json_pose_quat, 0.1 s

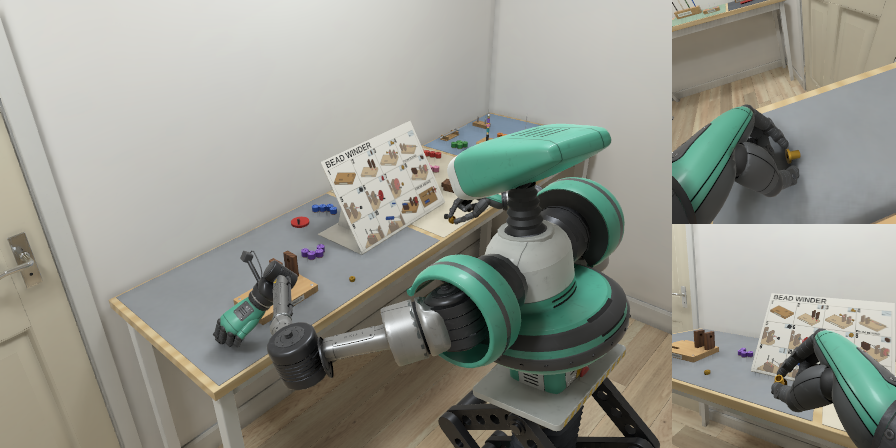R 448 -314 938, 42 65 -64, 84 -1 54, 0, tips 15 36 124, 16 59 126, 7 44 68, -10 41 61, -22 40 55. L 641 347 819, 44 2 -90, 1 -100 -2, 15, tips 15 -25 124, 15 -68 125, 6 -43 74, -10 -40 66, -22 -39 60. Base. Camera -410 906 1773, 65 -58 -50, -69 -72 -6
{"right": {"position": [0.448, -0.314, 0.938], "rotation": [0.046, -0.570, -0.703, -0.423], "gripper": 0.000, "thumb": [0.015, 0.036, 0.124], "index": [0.016, 0.059, 0.126], "middle": [0.007, 0.044, 0.068], "ring": [-0.010, 0.041, 0.061], "little": [-0.022, 0.040, 0.055]}, "left": {"position": [0.641, 0.347, 0.819], "rotation": [0.011, -0.974, -0.001, -0.227], "gripper": 0.015, "thumb": [0.015, -0.025, 0.124], "index": [0.015, -0.068, 0.125], "middle": [0.006, -0.043, 0.074], "ring": [-0.010, -0.040, 0.066], "little": [-0.022, -0.039, 0.060]}, "base": [0.000, 0.000, 0.000]}

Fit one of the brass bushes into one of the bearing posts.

{"right": {"thumb": [0.016, 0.042, 0.123], "index": [0.016, 0.053, 0.125], "middle": [0.006, 0.044, 0.068], "ring": [-0.010, 0.040, 0.061], "little": [-0.021, 0.040, 0.054]}, "left": {"position": [0.642, 0.347, 0.819], "rotation": [0.014, -0.974, -0.002, -0.227], "thumb": [0.015, -0.026, 0.124], "little": [-0.021, -0.040, 0.059]}}
